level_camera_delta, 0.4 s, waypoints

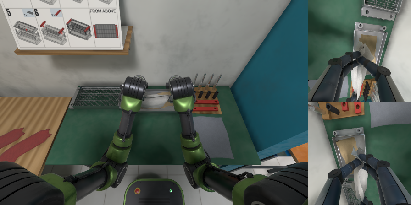R 99 582 446, 0 98 22, 0 22 -98, 0, tips 0 -6 146, 12 5 148, -12 5 147. L -70 581 447, 0 97 22, 0 -22 97, 0, tips 0 4 146, 12 -6 147, -12 -5 148. Base. Head 0 55. Camera 1573, 0 82 57, 100 0 0

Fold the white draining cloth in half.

R497500444495500500501t500526485i500479488m500479489 L496500443495500500500t500474484i500520489m500522488 B500500500
